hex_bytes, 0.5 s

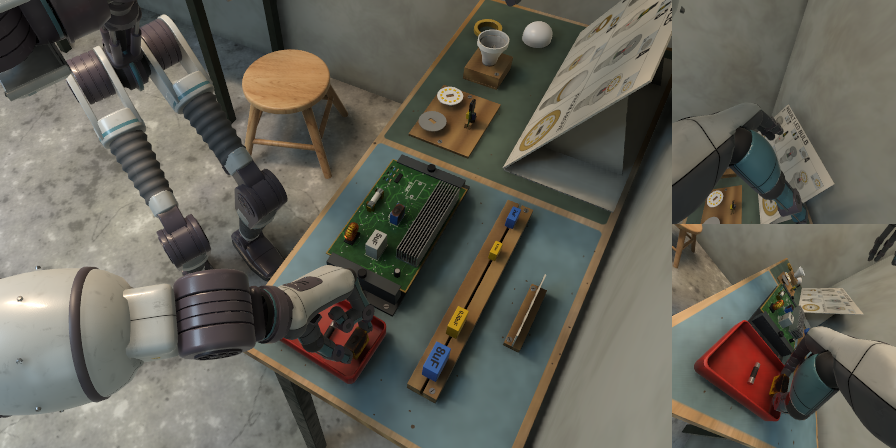R -21 739 314, 40 89 -23, 59 -6 81, 16, tips 22 33 153, 23 83 155, 9 56 78. L 224 414 676, 64 65 -40, -53 0 -85, 119, tips 21 13 152, 30 -130 154, 6 -130 154. Base. Camera 784, -5 82 57, 100 6 0

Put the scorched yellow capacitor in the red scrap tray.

80E800823800800800D797E56E584A7DE90A848800800800800800800800800800000800800800800800800800800800800800800
